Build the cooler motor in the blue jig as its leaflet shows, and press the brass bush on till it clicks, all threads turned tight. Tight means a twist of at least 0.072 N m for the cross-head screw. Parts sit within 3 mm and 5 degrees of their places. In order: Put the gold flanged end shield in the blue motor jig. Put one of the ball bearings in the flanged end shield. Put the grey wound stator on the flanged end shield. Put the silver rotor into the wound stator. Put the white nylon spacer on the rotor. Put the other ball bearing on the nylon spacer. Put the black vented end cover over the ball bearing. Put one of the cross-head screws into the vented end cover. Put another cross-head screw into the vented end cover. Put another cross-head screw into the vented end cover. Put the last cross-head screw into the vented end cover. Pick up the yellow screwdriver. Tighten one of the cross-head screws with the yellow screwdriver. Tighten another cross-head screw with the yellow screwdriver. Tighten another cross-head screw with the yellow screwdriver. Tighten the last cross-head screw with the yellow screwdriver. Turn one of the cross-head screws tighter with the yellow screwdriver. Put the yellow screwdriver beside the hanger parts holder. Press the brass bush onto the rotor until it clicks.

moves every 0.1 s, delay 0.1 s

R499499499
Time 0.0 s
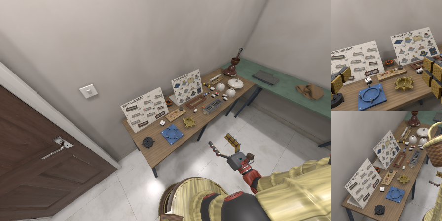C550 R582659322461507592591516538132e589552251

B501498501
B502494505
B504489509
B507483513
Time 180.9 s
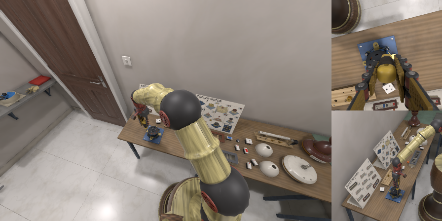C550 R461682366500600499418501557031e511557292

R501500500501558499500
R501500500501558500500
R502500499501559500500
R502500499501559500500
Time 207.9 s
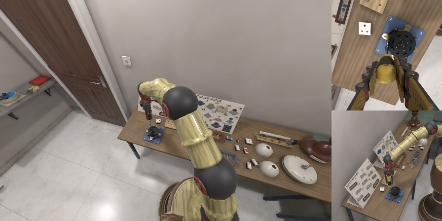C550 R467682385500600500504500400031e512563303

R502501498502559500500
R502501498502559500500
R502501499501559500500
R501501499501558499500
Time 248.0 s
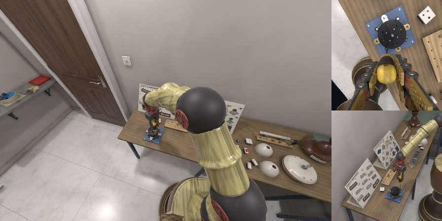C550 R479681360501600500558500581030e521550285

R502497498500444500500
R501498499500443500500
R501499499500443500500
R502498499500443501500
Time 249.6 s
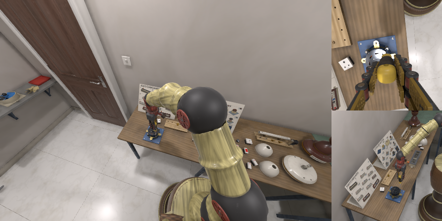C550 R480681360500600500469500405030e522550285

R500498500500443501500
R500498499500443501500
R500498499500447500500
R500500498500467500500
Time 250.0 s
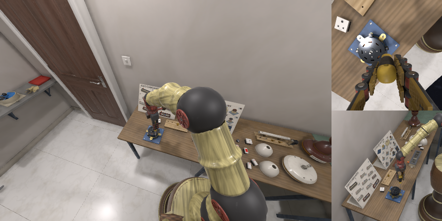C550 R480681361500600499553499415030e522550286

R501503498
R501502499
Re496497507
hold
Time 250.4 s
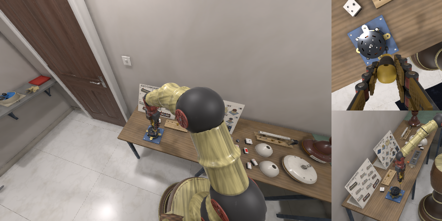C550 R480682361500600499575499434030e521550286

hold
R501500498501522500500
R502500498501545500500
R502501498501553501500
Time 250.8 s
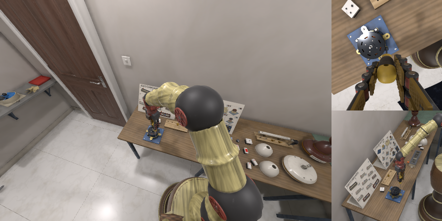C550 R480682361501600499566499425030e521550287

R502501499500554501500
R502501499500554500500
R502501498500554500500
R502501498501555500500
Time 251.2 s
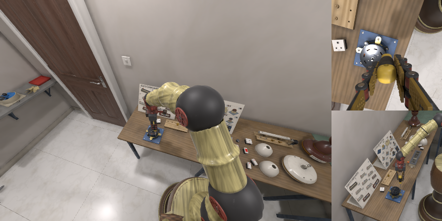C550 R480682361500600499492499400030e521550287

R502500498501555500500
R501500498501554500500
R501500498501554500500
R501500498501555500500
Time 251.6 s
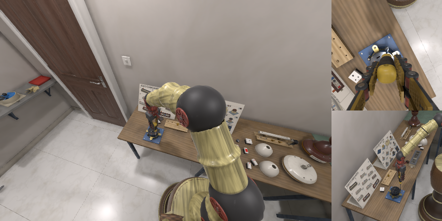C550 R480682361499600499422499437030e521549286

R501500498501553500500
R501500498500539500500
R502500499500523500500
R502500499500513500500
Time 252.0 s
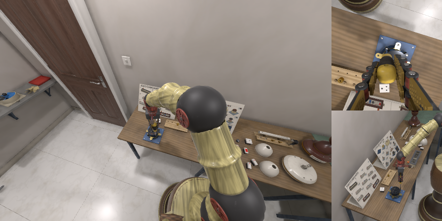C550 R480682360499600500400499497030e521549286

R501500498501507500500
R501500498501504500500
hold
hold
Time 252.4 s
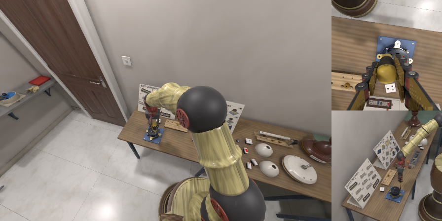C550 R480682360499600500401499512030e521549286

R502498499500498500500
R502493499500495500500
R501480499500496500500
R501469499500497500500
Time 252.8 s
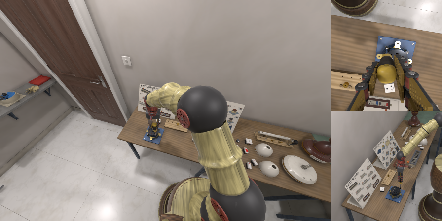C550 R480681360499600500400499509030e522549285

R502475500500490500500
R503486503500480500500
R504493509500466500500
R505494514500454500500
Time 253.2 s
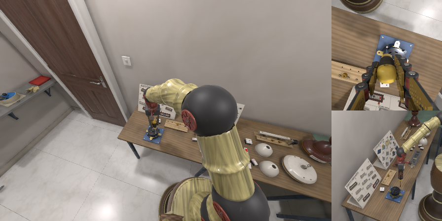C550 R480672361499600500400499492030e524546283

R506495516500448500500
R506496517501445500500
R506497516501444500500
R506497516501445500500
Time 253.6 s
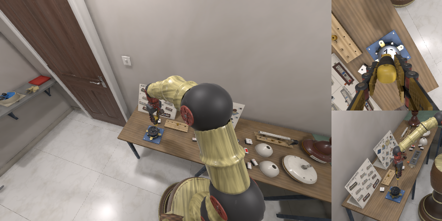C550 R483671368500600499434499425030e524548286

R506499517501445501500
R506501516500445501500
R505503514500449500500
R505505511501456500500
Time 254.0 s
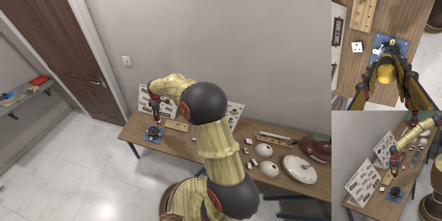C550 R485671376499600499511499401030e524550291

R503506506501469500500
R502508501501482500500
R501512499
R501514499500498501500
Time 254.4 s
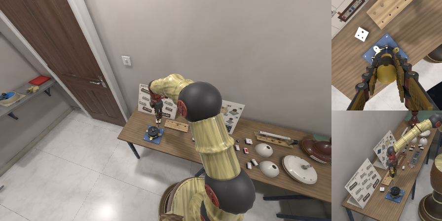C550 R486675379500600500557500418030e523553294

R501510499
R501503499
hold
hold
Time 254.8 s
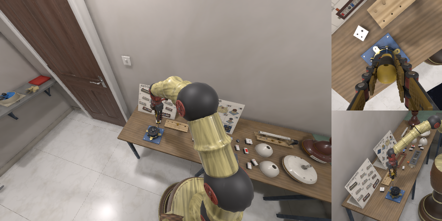C550 R486680379500600499558500419030e522555296

hold
hold
R501501500
R502504500
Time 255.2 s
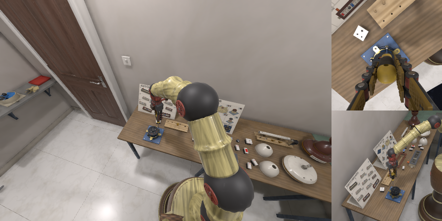C550 R486680379500600500558500419030e522555296

R502504499
R501503498
hold
hold
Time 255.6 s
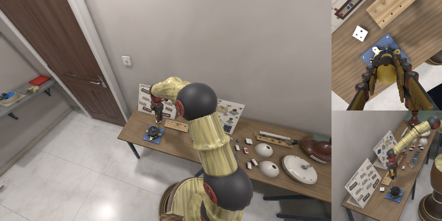C550 R486682379500600499558500419030e522556297

R501500499
hold
R501500499501504500500
R501501499501523500500
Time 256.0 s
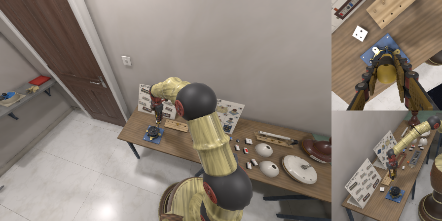C550 R486682379500600499558500419030e522556297

R501501498501543500500
R501501498501552500500
R501501499501554500500
R501501499501554500500
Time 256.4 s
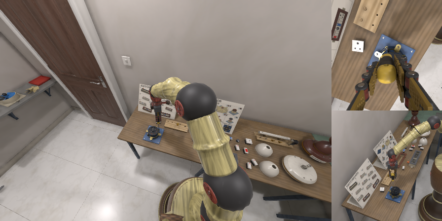C550 R486682379500600500509500400030e522556297

R501501499501554500500
R501501498502555500500
R501501498502555500500
R501501499502555500500
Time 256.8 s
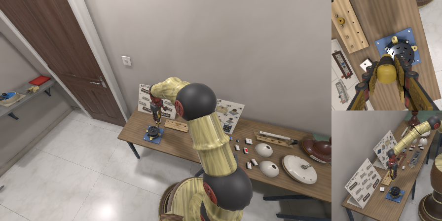C550 R486682379500600500434500425030e522556297

R501501499501553500500
R501501499501539500500
R501501499502523500500
R501501499502512500500
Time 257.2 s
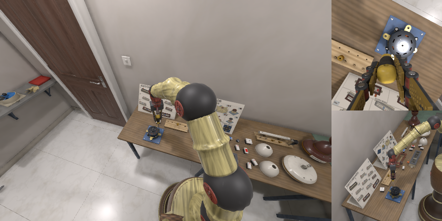C550 R486682379500600499401500486030e522556297

R501501499501507500500
hold
R502501499501503500500
hold
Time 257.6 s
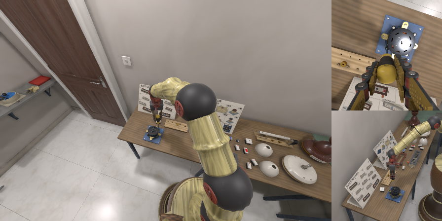C550 R486682379500600500400500497031e522556297

hold
R501499499501499500500
R501494499501496500500
R501483499501496500500
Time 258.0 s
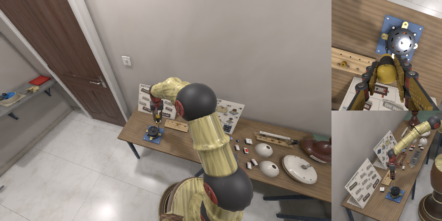C550 R486682379500600500400500496030e522556297

R500471498
R494468493
R486472490
R472480485500502499500
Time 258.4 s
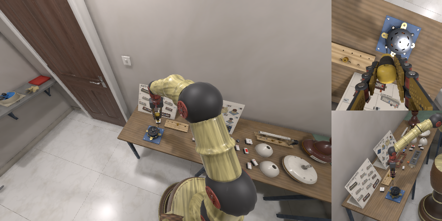C550 R485673378500600501400500493030e523552292

R461490479500503499500
R457500476500503500500
R461508478499503501500
R475515485499502501500
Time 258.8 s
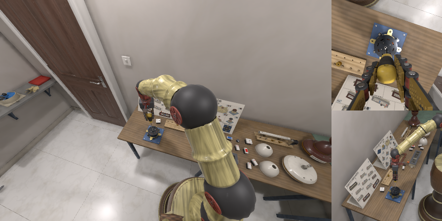C550 R469668370501600501400501496030e517551288

R489519492
R498519497500501501500
R501515498
R501509499
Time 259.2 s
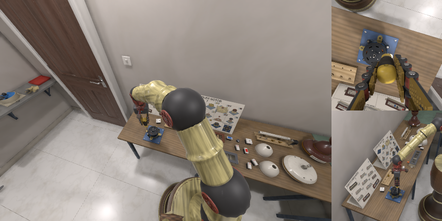C550 R462677366501600500400501498031e513554290

R500503498
hold
hold
hold
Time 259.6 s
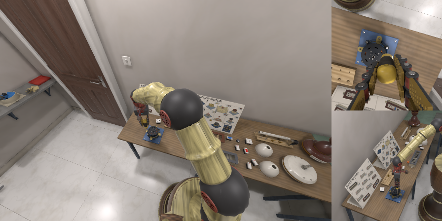C550 R461680366501600500400501499031e512555290

R501501499
R500503498
R500504498
R500503499
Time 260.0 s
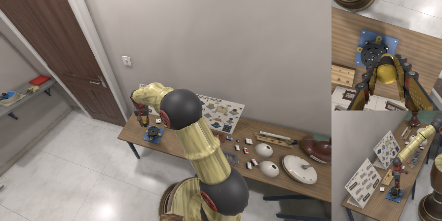C550 R461681366501600500400501499031e511556291

R501501499e496500506
hold
hold
R501500499501513500500
R501500499501526500500
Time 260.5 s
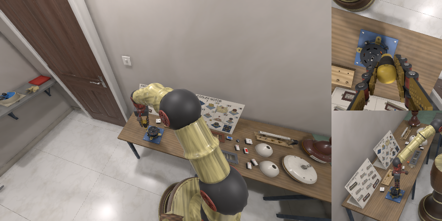C550 R461682366500600500400500499031e511556292

R501500499500530500500
R502500499500531500500
R502500499501526500500
R502500498501519500500
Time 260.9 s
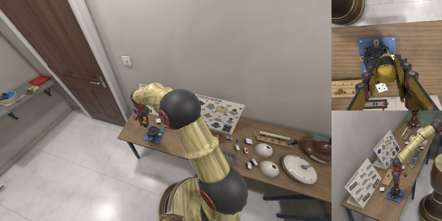C550 R461682366501600499407501537031e511556292

R501500499501512500500
R501500499500508500500
hold
hold
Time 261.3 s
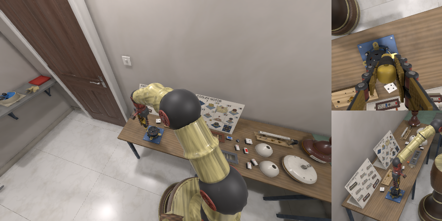C550 R461682367500600499415501552031e511556292

hold
R502497498501499500500
R502492498501496500500
R502480499
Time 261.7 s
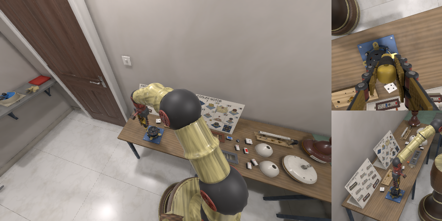C550 R461682366500600500414500551031e511556292

R502470498500499500500
R508478489499503500500
R516490482499507501500
R531496482498511501500
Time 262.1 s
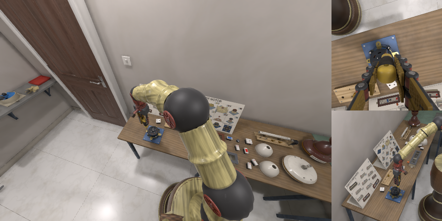C550 R463673363500600499415500552031e514552288

R545498485497514501500
R553499488497515502500
R555498491498516502500
R555498492498516501500
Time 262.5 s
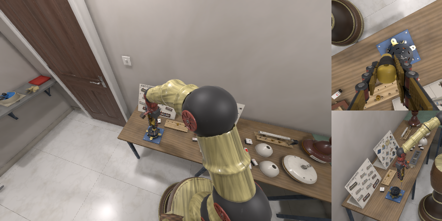C550 R482673358496600497428499569031e524546282

R554498494498515501500
R554498495498515501500
R555499496498515501500
R555499496498515502500
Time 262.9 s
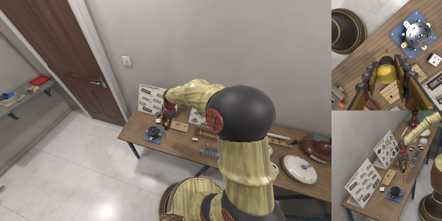C550 R506673355492600495446500584031e535542277

R555499496498515502500
R555498497499515501500
R555499498499515501500
R555499497499515502500
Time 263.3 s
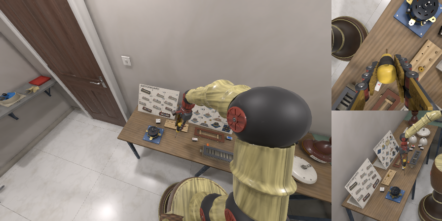C550 R527673354487599495464500593031e544541274

R555500497499515502500
R555500498499514501500
R555500498499515501500
R555500498500515502500
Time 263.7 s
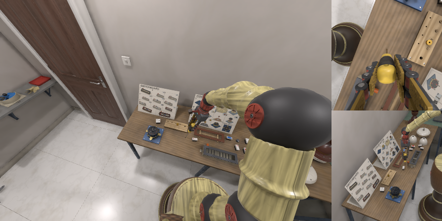C550 R550674353482598497486500599031e553540273

R555500497500515502500
R555500497500515501500
R555500498500515501500
R555501499500516502500
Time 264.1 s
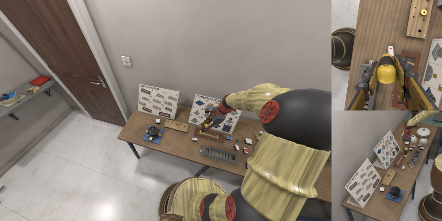C550 R577675352477597503512500599031e561541273

R555501499500516502500
R555501499501516502500
R554501499501516502500
R554501500501516502500
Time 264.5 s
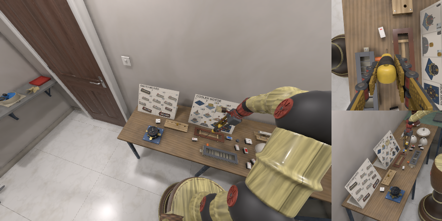C550 R601676351474596509536501593031e572544275

R550501500501515501500
R531500500501510500500
R510499500
hold
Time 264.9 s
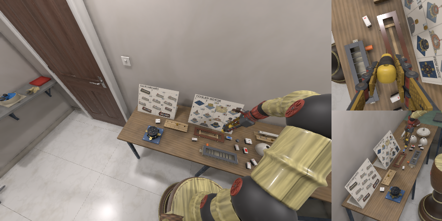C550 R618677351474595515553501585031e580547276

hold
hold
hold
R499498500
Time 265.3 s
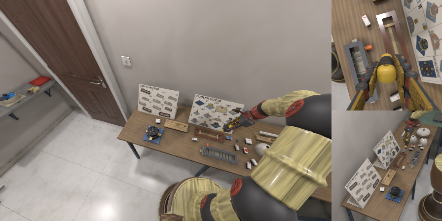C550 R618677351475596515552501585031e581547276

R498498500
hold
hold
hold
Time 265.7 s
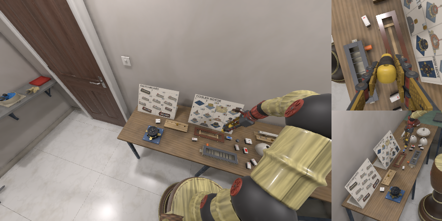C550 R618677351474596515552501585031e581547276

hold
R522500500501507501500
R545501501501515502500
R556502501502518503500
R556503502502518502500
